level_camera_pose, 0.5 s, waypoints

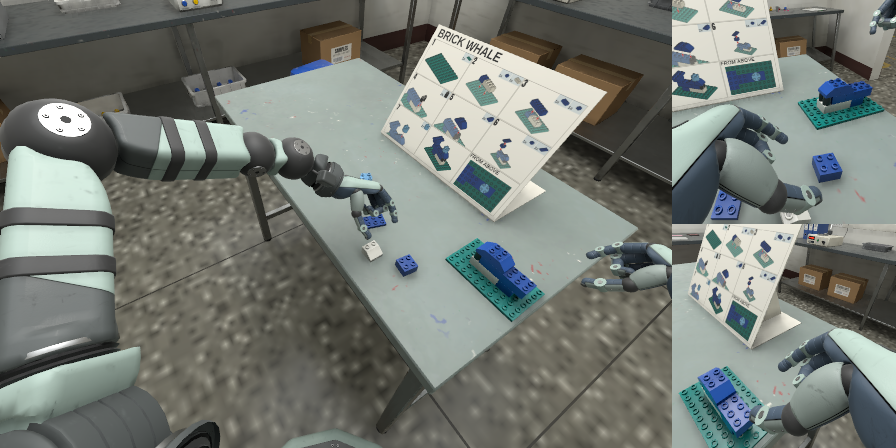R 377 388 246, -58 71 39, 56 0 83, 28, tips 12 11 104, 13 67 105, 5 37 62, -8 34 55. L 83 443 375, 42 70 -58, -81 -1 -59, 35, tips 13 -7 104, 13 -73 105, 5 -37 62, -8 -34 55. Base. Camera 1332, 0 76 65, 100 0 0
R594597312442571539556500583028t500500500i500500500m500500500r500500500 L521611344542570442419499441035t500500500i500500500m500500500r500500500 B500500500

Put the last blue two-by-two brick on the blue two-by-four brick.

R598595308438570536550500587028i499500500m500500499 L530622341529570435409500459036
